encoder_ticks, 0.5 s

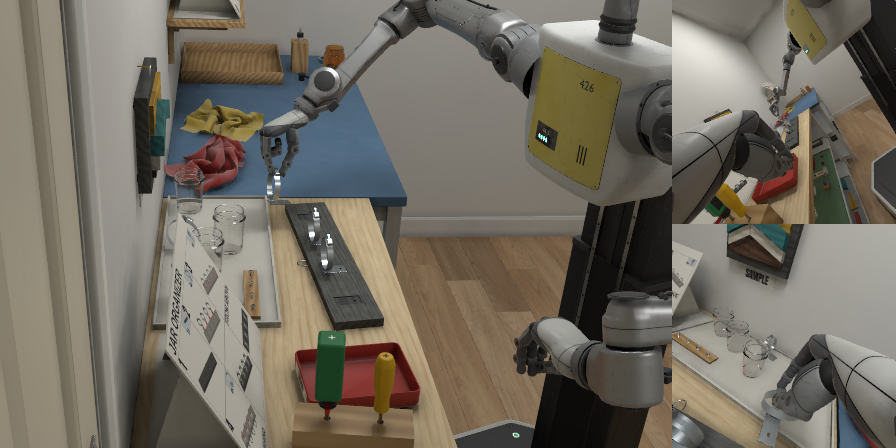R joints -13 96 -28 101 -40 3 151, 497 -528 153, 17 28 -95, 98 -17 13, 1, tips 16 37 134, 17 60 135, 7 49 68, -11 47 60. L joints 8 79 -14 104 143 -75 -87, 431 370 194, -3 -47 -88, 6 88 -47, 0, tips 19 -53 132, 24 -61 136, 6 -49 132, -11 -55 131. Torso joints 816. Camera 1207 1177 968, -41 -79 -46, -90 43 6
1903,3143,1725,3197,1598,2080,3764,1,16,37,134,17,60,135,7,49,68,-11,47,60,2136,2942,1893,3232,3674,1197,1062,0,19,-53,132,24,-61,136,6,-49,132,-11,-55,131,816

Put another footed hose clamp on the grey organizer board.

1603,3145,1934,3289,1613,1999,3745,0,18,65,122,23,32,121,7,48,68,-11,46,61,2138,2941,1892,3231,3673,1197,1063,0,21,-74,121,21,-42,128,6,-47,131,-11,-55,131,816
